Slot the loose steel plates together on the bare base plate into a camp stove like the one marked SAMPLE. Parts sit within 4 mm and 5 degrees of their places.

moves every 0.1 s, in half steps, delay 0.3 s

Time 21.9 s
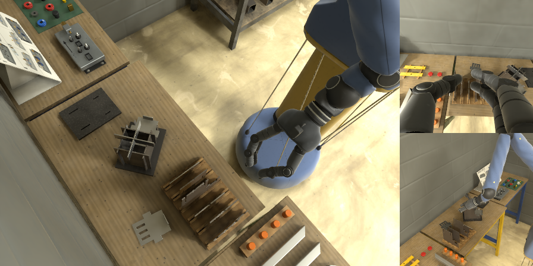C565 R549691314443568454437500578018t500479677i515520678m485520678e550544395

R428580501e423570503
R435580502501500498500e424574506
R448568502e410588517
R464554501e403594526
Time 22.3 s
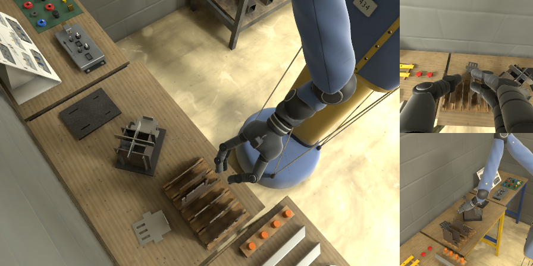C565 R534706314444570455437500578018t500479677i515520678m485520678e534558395

R478538500e422580524
R488526501e447562517
R498514499e463546513
R503510499e467540513
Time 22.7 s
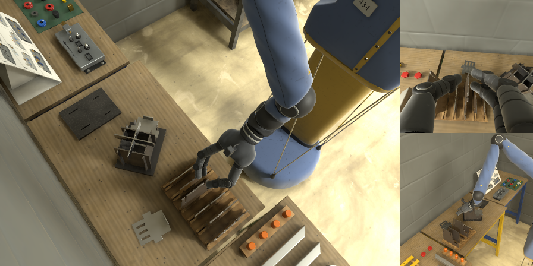C565 R520723315445571456437500578018t500479677i515520678m485520678e517574397

R504506500e469536514
R503506499e472534513
R503502499
hold
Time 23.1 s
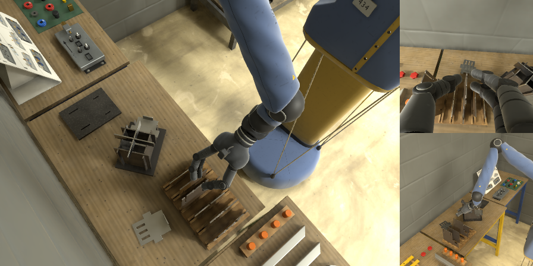C565 R518727315445571455437500578018t500479677i515520678m485520678e509584400

hold
hold
hold
hold
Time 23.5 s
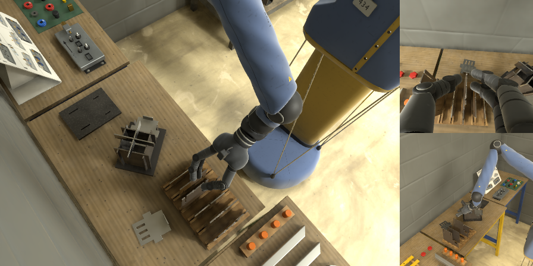C565 R517729315445571455437500578018t500479677i515520678m485520678e506588401

hold
R504496500
hold
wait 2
R505510503500498500500e483524507
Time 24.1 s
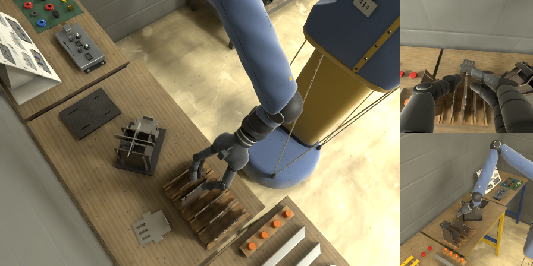C565 R518728315445571455437500578018t500479677i515520678m485520678e506588400

R507524503e474546508
R508540506e467572504
R511550505e459592507
R510564507e459604507
R508572506
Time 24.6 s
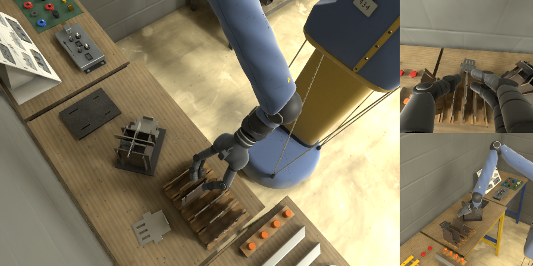C565 R518731315445571455437500577018t500479677i515520678m485520678e504592401

R507566503
R507550499
R506536501e487546505
R505524503e482544514
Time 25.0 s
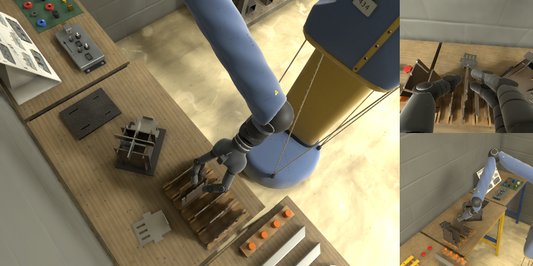C565 R519744316446571455437500577018t500479677i515520678m485520678e498610401

R501516503e480544519
R502512501e482538518
R503506499e487526514
hold
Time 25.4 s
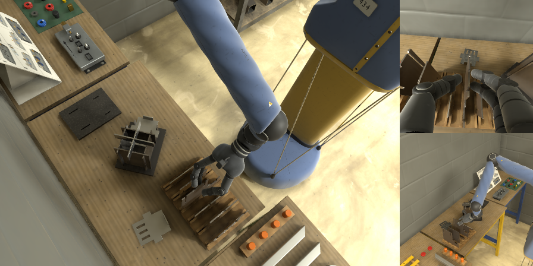C565 R520753316445571455437500577018t500479677i515520678m485520678e497619399

R504500500
hold
hold
hold
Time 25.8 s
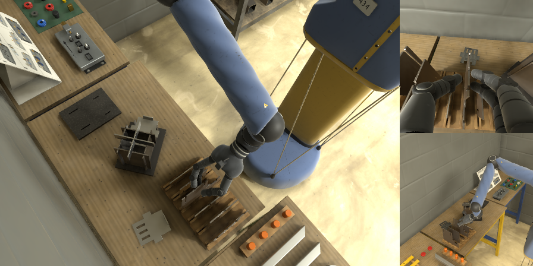C565 R519755316445571455437500577018t500479677i515520678m485520678e495624401

Rt500505500i500495500m500495500
hold
Rt500505500i500495500m500495500
Rt500505500i500494500m500494500
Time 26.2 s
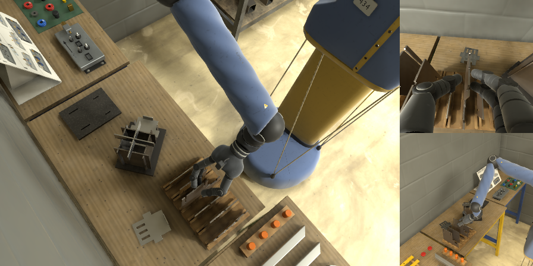C565 R520756316445571455436500577018t500479677i515520678m485520678e495625401

Rt500505500i500495500m500495500
Rt500505500i500494500m500494500
Rt500505500i500494500m500494500
Rt500505498i500496498m500496498
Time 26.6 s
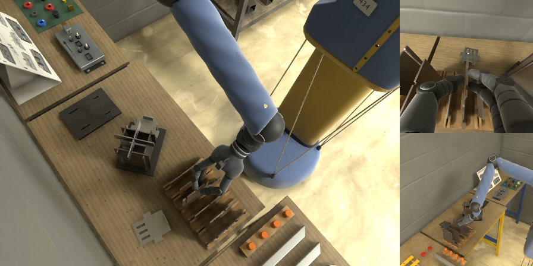C565 R519755316445571455436500577005t500486677i515513678m485513678e495625401

Rt500513493i500490495m500490495
Rt500522488i500484491m500484491
R505496498t500523487i500482491m500482491
R508496497t500523488i500482491
R508492497
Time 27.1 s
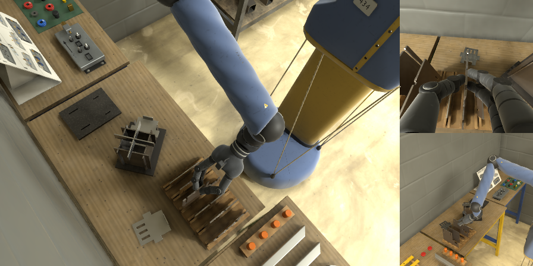C565 R519755316445571455436500577000t500488677i515510678m485510678e495625401

R507482499m500482492
R504468500i500482492
R504456500
R504452500500500500500
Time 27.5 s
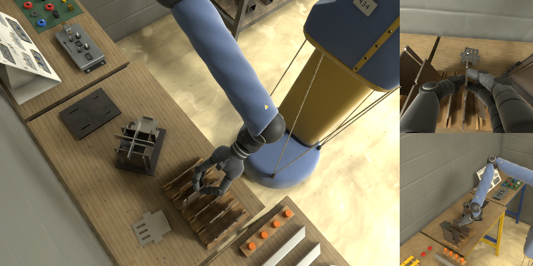C565 R520756316445571455437500577000t500489676i515510678m485510678e495625400

R504456500
R504470502
hold
R504494500
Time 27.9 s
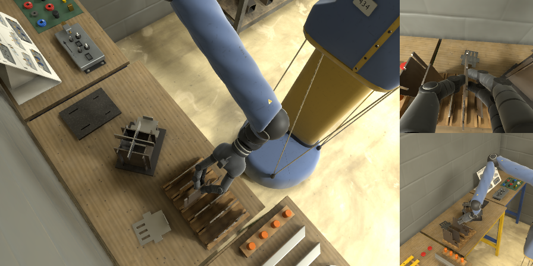C565 R520749316446571455436500577000t500489676i515510678m485510678e495620402

hold
hold
R504480500
R504462502
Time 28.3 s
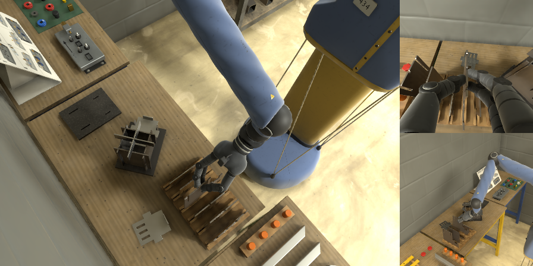C565 R520746316446571455436500577000t500489676i515510678m485510678e495617403

R500440504e496460522
R496426509e493450532
R483412521e482442556
R468404534e474438576
